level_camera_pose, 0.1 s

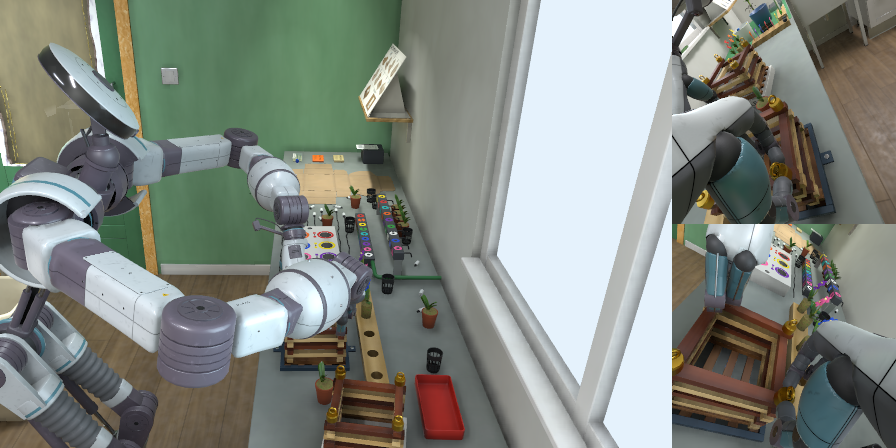R 47 858 1213, -1 100 -1, 18 1 98, 6, tips 24 39 133, 27 76 135, 9 54 81. L -92 859 1337, 1 100 1, -26 0 96, 6, tips 24 -39 133, 27 -77 135, 9 -55 80. Base. Camera 976, 1 42 91, 100 -3 0
R512714553499600499518501598006t500500500i500500500m500500500 L477715584501600501474500596006t500500500i500500500m500500500 B500500500

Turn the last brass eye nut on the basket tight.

R512715553500600500543500590000t502510496i501491495m500502498 L477715584500600501505499600000t501490496i502511495m500499498
